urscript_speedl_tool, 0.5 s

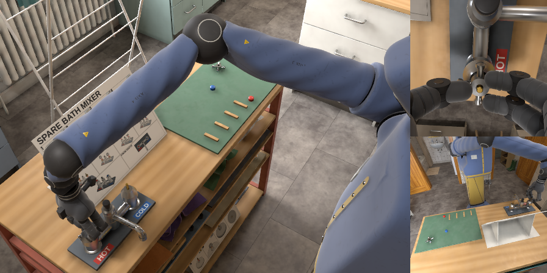R -348 1075 621, 1 100 0, 84 -1 -55, 12, tips 0 -19 158, 15 16 160, -15 16 160. Base. Camera 1192, -1 74 67, 100 1 0

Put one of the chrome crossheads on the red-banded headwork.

speedl(in_tool([0.000, 0.002, 0.005, 0.00, 0.00, 0.00]), a=5)
rq_move(255)
set_thumb([0.000, -0.003, 0.001])
set_index([0.000, 0.000, 0.000])
set_middle([0.000, 0.000, 0.000])
set_base([0.000, 0.000, 0.000])
